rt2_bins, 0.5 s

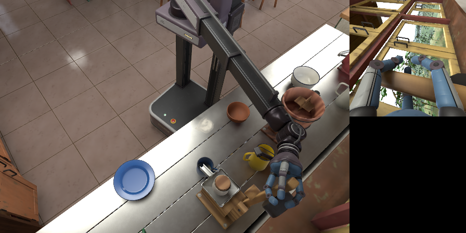R 689 887 551, 94 27 23, 9 44 -89, 22, tips 0 -20 147, 16 9 146, -16 9 147. Camera 980 782 1186, -39 -36 -84, -67 74 -1

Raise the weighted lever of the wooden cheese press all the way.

0 81 107 111 135 148 132 95 128 103 128 147 139 128 108 140 128
